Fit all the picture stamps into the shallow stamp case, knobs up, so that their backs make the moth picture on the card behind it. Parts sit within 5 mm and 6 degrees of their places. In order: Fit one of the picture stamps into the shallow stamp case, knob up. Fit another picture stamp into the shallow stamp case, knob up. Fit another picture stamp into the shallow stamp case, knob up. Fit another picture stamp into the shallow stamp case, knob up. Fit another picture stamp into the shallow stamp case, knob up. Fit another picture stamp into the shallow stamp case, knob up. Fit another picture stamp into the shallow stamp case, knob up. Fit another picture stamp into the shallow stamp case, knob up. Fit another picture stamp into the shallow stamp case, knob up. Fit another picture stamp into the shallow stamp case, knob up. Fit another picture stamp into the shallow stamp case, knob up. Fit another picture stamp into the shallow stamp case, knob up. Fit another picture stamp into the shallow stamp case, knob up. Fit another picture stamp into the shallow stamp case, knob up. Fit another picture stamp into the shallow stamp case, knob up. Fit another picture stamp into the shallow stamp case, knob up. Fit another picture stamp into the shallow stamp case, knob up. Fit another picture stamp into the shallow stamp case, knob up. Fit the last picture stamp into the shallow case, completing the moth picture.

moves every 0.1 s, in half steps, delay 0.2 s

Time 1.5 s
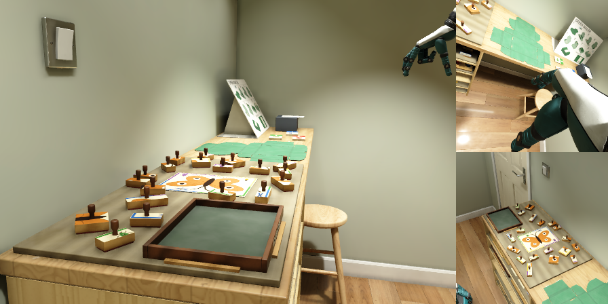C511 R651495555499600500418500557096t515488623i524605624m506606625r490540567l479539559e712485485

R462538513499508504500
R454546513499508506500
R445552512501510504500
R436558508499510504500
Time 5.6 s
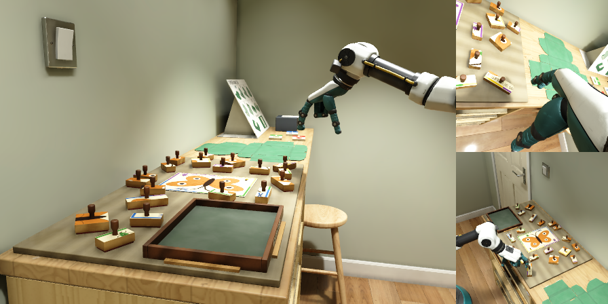C511 R565536528500600500426500568096t515488623i524605624m506606625r490540567l479539559e634509455

Re504472497
R502496498
Re500488500
hold
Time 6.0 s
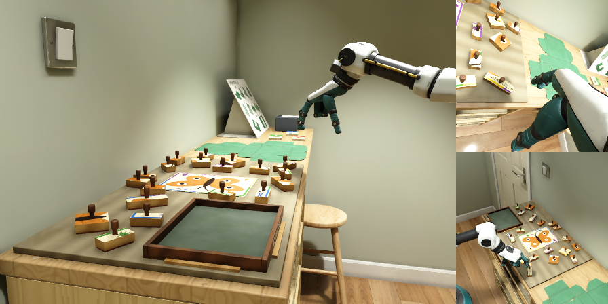C511 R565536528500600500426500568096t515488623i524605624m506606625r490540567l479539559e635503454

hold
hold
hold
hold
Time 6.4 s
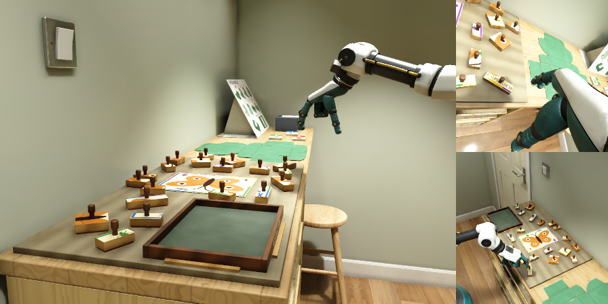C511 R565536528500600500426500568096t515488623i524605624m506606625r490540567l479539559e635502454

hold
B501499505
B502498515
B503497527
B504496537
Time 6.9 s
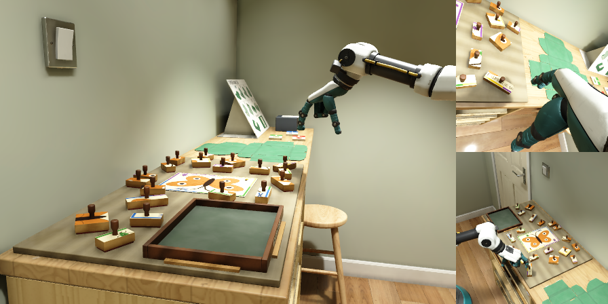C511 R564536528500600500426500567096t515488623i524605624m506606625r490540567l479539559e635502454

B505495546
B506495556
B507494564
B508493571
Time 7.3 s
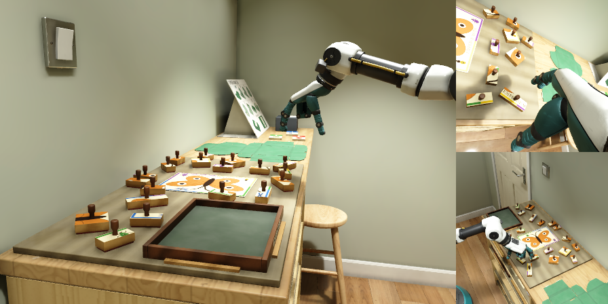C511 R552536522500600500421500561096t515488623i524605624m506606625r490540567l479539559e626502453

B509492576
B510492581
B510491583
R501496496 B510491586
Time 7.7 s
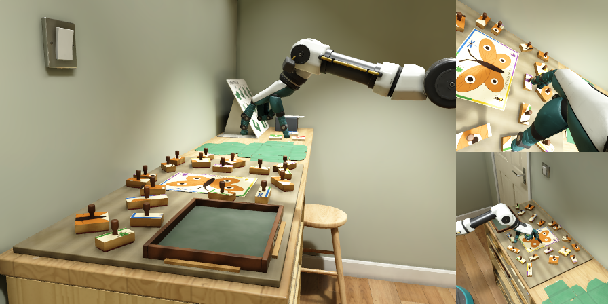C511 R524536502500600500411500545096t515488623i524605624m506606625r490540567l479539559e609502449

B510491584
B509492581
R504496497502500500500 B509493577
R504494497 B509493574
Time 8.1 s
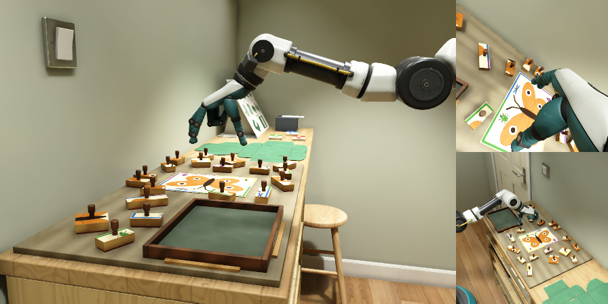C511 R494536471500600499403500523096t515488623i524605624m506606625r490540567l479539559e590502439

B508493567
B506494559
B505495550
B505496540
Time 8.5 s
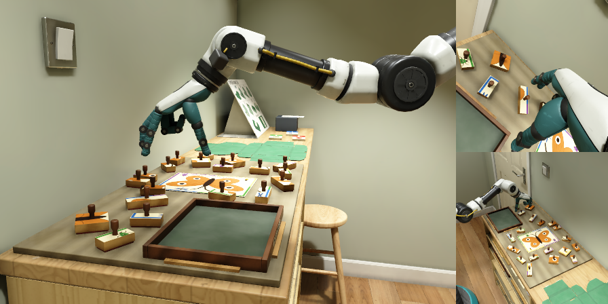C511 R473536433500600500400500499096t515488623i524605624m506606625r490540567l479539559e576502427

B504496530
B502498519
hold
hold
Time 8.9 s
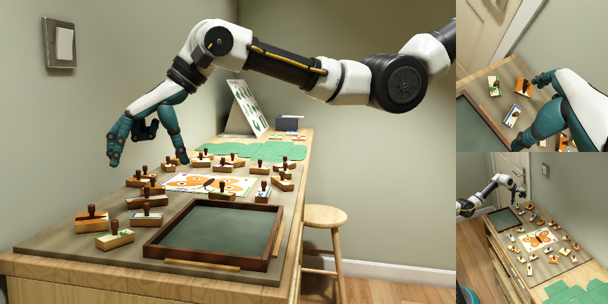C511 R466536412500600500401500487096t515488623i524605624m506606625r490540567l479539559e569502419

hold
hold
hold
hold
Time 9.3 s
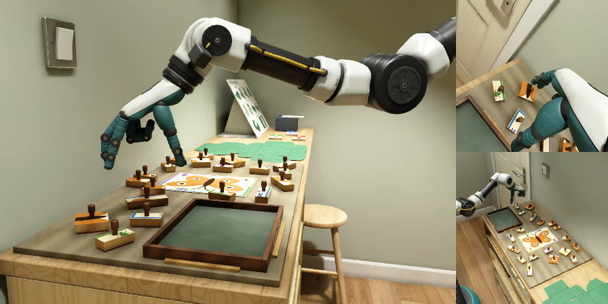C511 R466535410500600500401500485096t515488623i524605624m506606625r490540567l479539559e568502418

R510500508t500511501i500485501m500488500
R520502521
R537508546t500513501i500487500m500488500
R551510566t500512500i500490500m500488500
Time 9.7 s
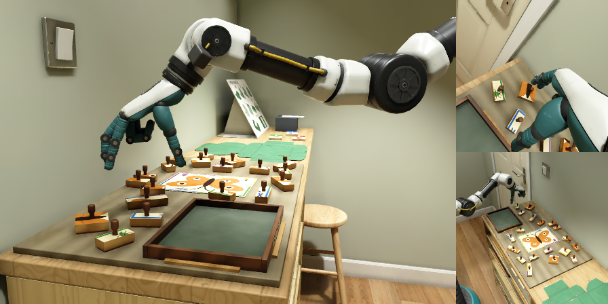C511 R466536410500600500401500485096t515490624i524602625m506604625r490540567l479539559e568502418

R568518591500502500500t500513500i500488500m500488500
R578520606t500512500i500488500m500488500
R584522617t500511500i500488500m500488500
R584522613500502498500t500511500i500488500m500488500
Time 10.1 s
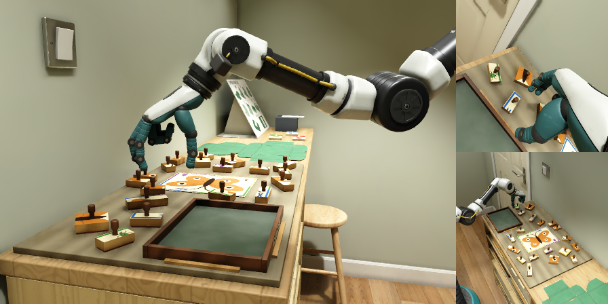C511 R475539422500600500401500486063t515507624i524584626m506587625r490540567l479539559e576511429

R578524606t500510500i500495500m500488500
R568522591t500509500i500495500m500495500
R551518570t500503500m500495500
R537514548500502500500t500503500
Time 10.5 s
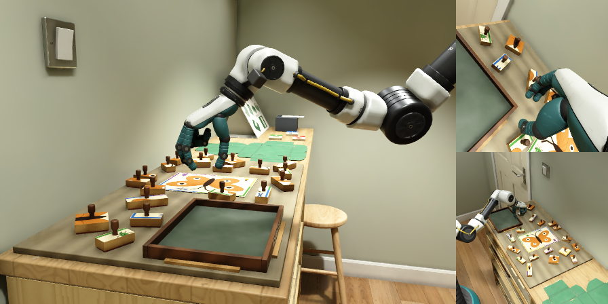C511 R490544445500600500401500487036t515520624i524570626m506572626r490540567l479539559e591518453

R521512525t500503499i500498499m500497499
R510508508t501509498i500495499m500495498r500500498l500501498
R502502500t500501500i501500500m501500500r500500499l500500501
Ri500501501m500501501l500500501
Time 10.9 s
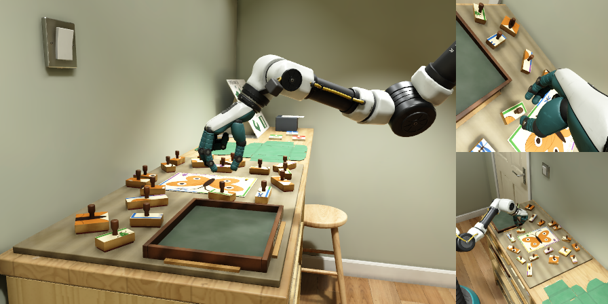C511 R498548456500600500401500488027t515525624i524567625m506567625r490540567l479539559e600517468

Rr500500501
hold
hold
hold
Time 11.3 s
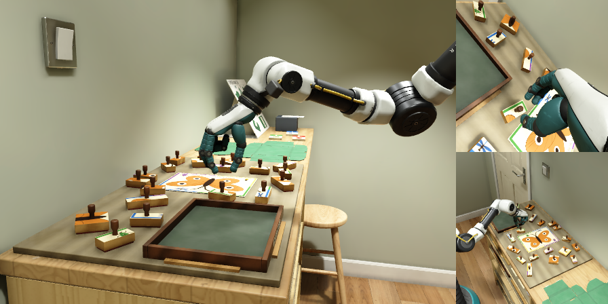C511 R498548456500600500401500488026t515526624i524567626m506567625r490540566l479539560e600517468

hold
R499498496
hold
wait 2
R504500497t500502500i500498500m500499500
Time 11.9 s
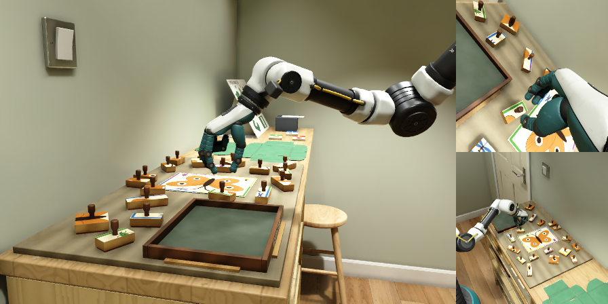C511 R498548456500600500401500488026t515526624i524567626m506567625r490540566l479539560e600517468

R503504495t501508499i500495499m500496499r500501499l500500499
R501516496t500504500i500497500m500497500r500501500l501500500
R501526496t500509498i499494499m500495499r500500499l500500499
R502534498t499498500i500499500m501500500r500500501l500500501
R502532498t500498500i500501500
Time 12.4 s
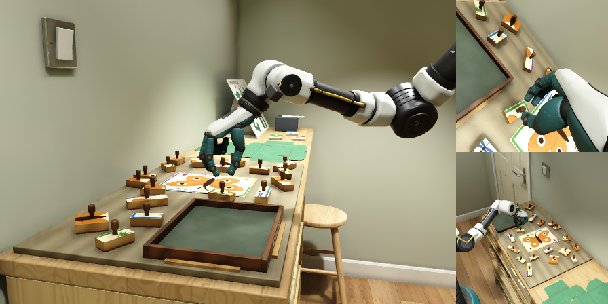C511 R498551456500600500401500488017t516531624i524563626m506564625r490540566l479539559e600517467

R502520498t500496501m500501500
Ri500501500
Rl500500499
hold
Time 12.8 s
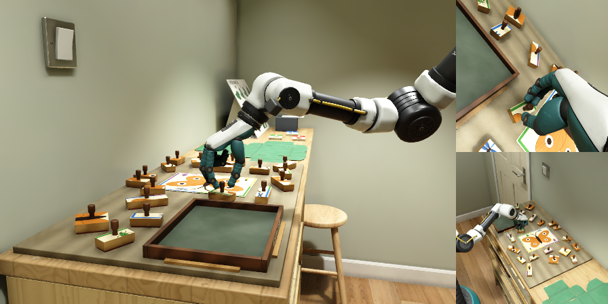C511 R498557456500600500401500488018t515530624i524563625m507564625r490540567l478539560e601519465

hold
Rt500505500i500495500m500496500
hold
Ri500495500m500496500
Rt500504500i500495500m500496500
Rt500504500i500495500m500496500
